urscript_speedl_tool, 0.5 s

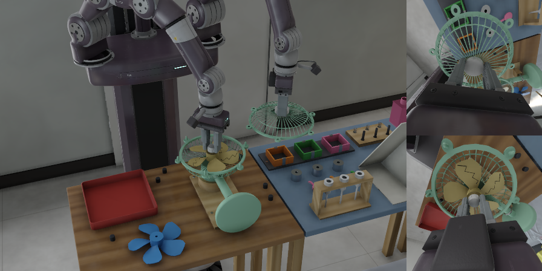R 2 897 1262, 0 100 1, 90 0 -44, 26. L 221 825 1354, -1 100 1, -21 0 -98, 42. Base. Camera 1792, -2 56 83, 100 3 0

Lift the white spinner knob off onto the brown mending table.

speedl(in_tool([0.002, 0.003, -0.002, -0.01, -0.01, -1.93]), a=5) # right
rq_move(255) # right
speedl(in_tool([0.000, 0.000, 0.000, 0.00, 0.00, 0.00]), a=5) # left
rq_move(169) # left
set_base([0.000, 0.000, 0.000])
